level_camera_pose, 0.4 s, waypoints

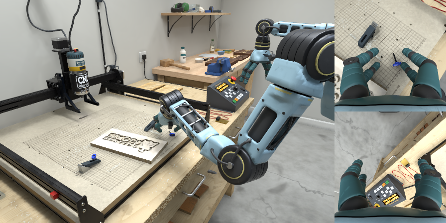R 403 272 976, 0 100 0, -98 0 -20, 112, tips 19 -66 131, 19 66 131, -19 66 131, -19 -66 131. L -1 434 837, -7 75 66, 99 0 10, 48, tips 19 33 131, 19 -32 131, -19 -32 131, -19 32 131. Camera 481, 0 40 92, 100 0 0
R601568494500600500402500480112t500500500i500500500m500500500r500500500 L500608459493575566599500510048t500500500i500500500m500500500r500500500

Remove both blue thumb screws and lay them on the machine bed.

L467597437490589545599503516048
